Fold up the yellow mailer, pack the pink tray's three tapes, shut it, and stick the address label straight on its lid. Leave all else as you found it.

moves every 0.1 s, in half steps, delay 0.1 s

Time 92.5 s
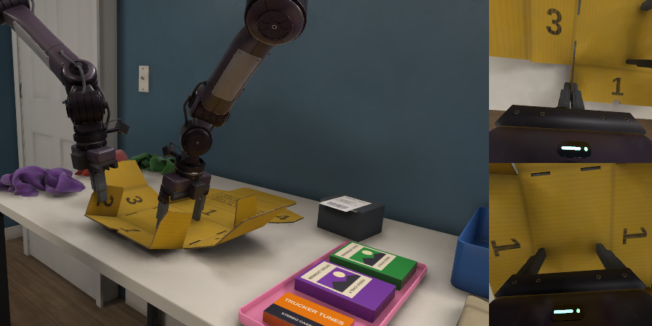C511 R467579463484598514563500577100e512466404 L422566464507599508578500437003e358455486

L539484539479496517500
L542490539479496517500
L542498539479496517500
L542508539481496516500e579514510
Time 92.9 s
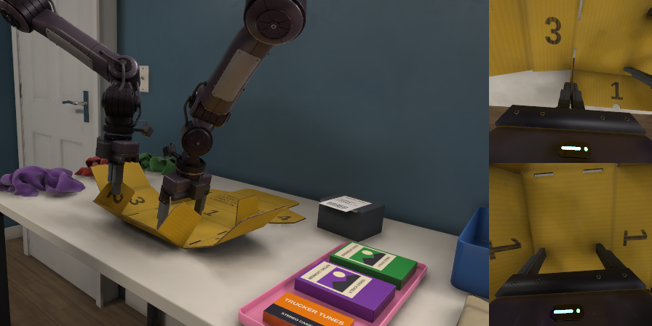C511 R467579464483598514563500578100e512466405 L428564471491599489577500437003e371458489

L538518537481494516505e588516506
L537524533481494516500
L532532529484496512500
L525532519492496506500
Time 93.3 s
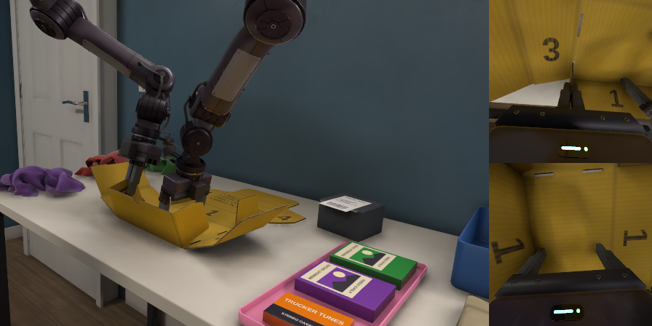C511 R467579464483598514563500578100e512465405 L434567479478593472578500438003e390461489

L507510496505498497500
L489488474520498486500
L472476458529498477500
L465474453530498474500
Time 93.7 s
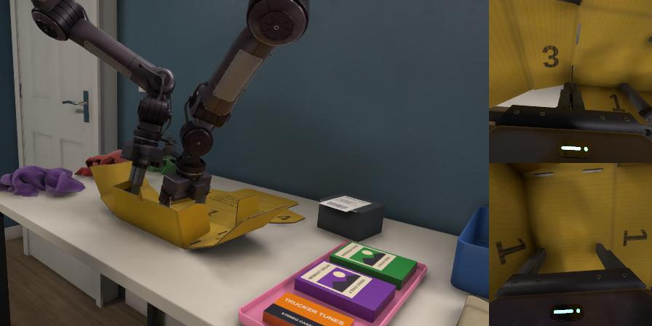C511 R467579463483598513562500578100e512465404 L433567477484597481578501437003e386461489

L468482458526496480500
L477494467520498486531
L486498480511500495500
L492498488503500501500
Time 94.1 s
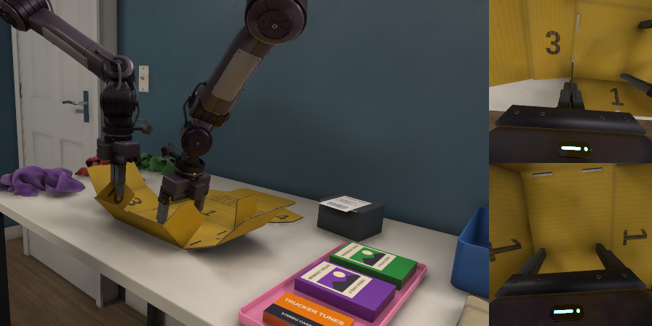C511 R466579463483598513561500579100e512465405 L428564470501600500579499439003e365457488

hold
hold
hold
L508502507
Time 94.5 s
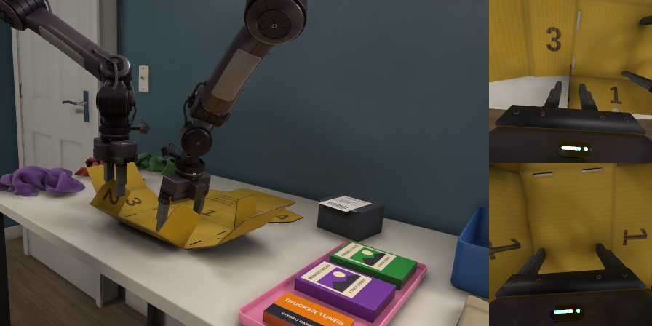C511 R466579463483598513561500579100e512465405 L427564469500600500579500439034e364457487

L531506536498500501500
L553510565496500502500e554506514
L562512579497500504500
L562512579
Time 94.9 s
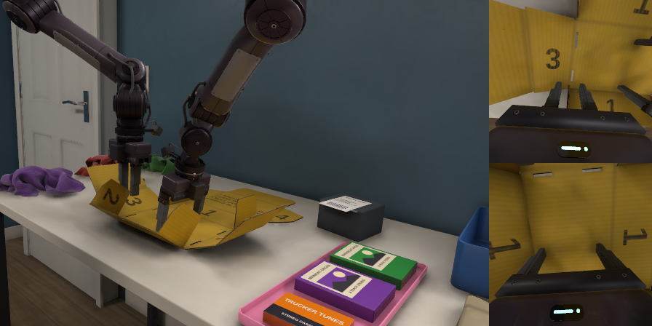C511 R466579463483598513561500579100e512465405 L435566479499600498579500439034e370458489

L561512577498500501500
L561510577496500502500
L562510579
L561512577499500503500
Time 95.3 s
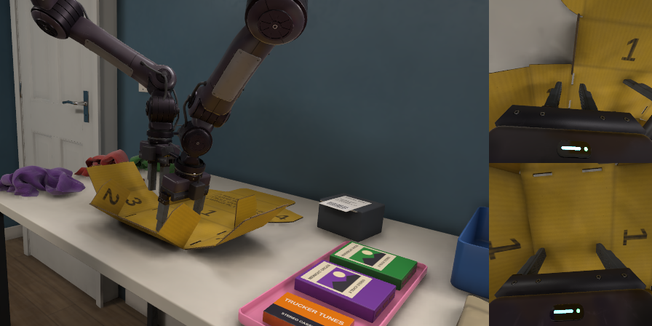C511 R466579463483598513561500579100e512465405 L448569496497600496579500439034e386460490

L554512569499500503500
L548510561e605492481
L533506548e589490482
L518500527e549498487
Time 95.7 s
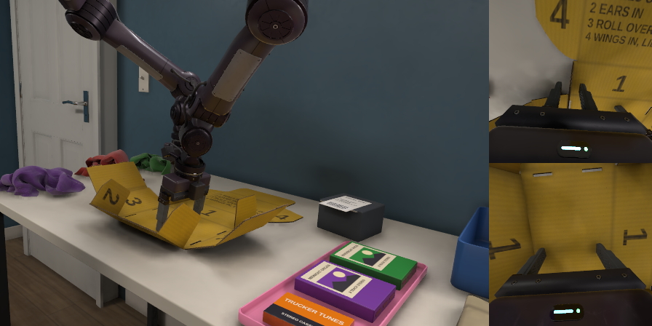C511 R466579463483598513561500579100e512465405 L461571512496600495579500438034e411459486

L501500506
L496498500500500500500
hold
hold
